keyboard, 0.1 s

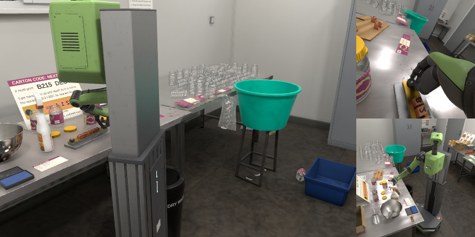R -404 568 1512, 0 97 23, 93 -9 37, 2, tips 5 41 121, 24 61 126, 6 54 123, -10 42 57. Base. Camera 614, 0 33 94, 100 1 0

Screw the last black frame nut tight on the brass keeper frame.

> z27 thumb 0 -5 1 index 0 3 0 middle 0 3 1 ring 0 -1 2
